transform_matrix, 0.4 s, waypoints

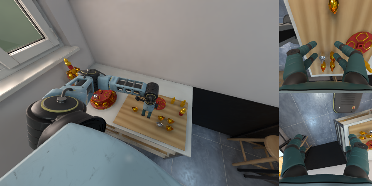R 300 -369 1120, 0 0 -100, 0 100 0, 112, tips 19 -66 131, 19 66 131, -19 66 131, -19 -66 131. L 379 163 881, 0 0 -100, 98 20 0, 43, tips 19 30 131, 19 -30 131, -19 -30 131, -19 30 131. Base. Head 36 52. Camera 113 43 1454, 50 36 -79, 59 -81 0
right matrix: -1.000 0.000 0.004 0.300 0.000 1.000 0.003 -0.369 -0.004 0.003 -1.000 1.120; gripper: 0.112; thumb: 0.019 -0.066 0.131; index: 0.019 0.066 0.131; middle: -0.019 0.066 0.131; ring: -0.019 -0.066 0.131
left matrix: -0.197 0.980 -0.001 0.379 0.980 0.197 0.005 0.163 0.005 0.000 -1.000 0.881; gripper: 0.043; thumb: 0.019 0.030 0.131; index: 0.019 -0.030 0.131; middle: -0.019 -0.030 0.131; ring: -0.019 0.030 0.131
base: 0.000 0.000 0.000
head: 0.627 0.907

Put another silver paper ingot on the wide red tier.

right matrix: -1.000 0.000 0.004 0.300 0.000 1.000 0.005 -0.369 -0.004 0.005 -1.000 1.120
left matrix: -0.179 0.984 0.004 0.380 0.984 0.179 -0.001 0.070 -0.002 0.003 -1.000 0.854
head: 0.626 0.908
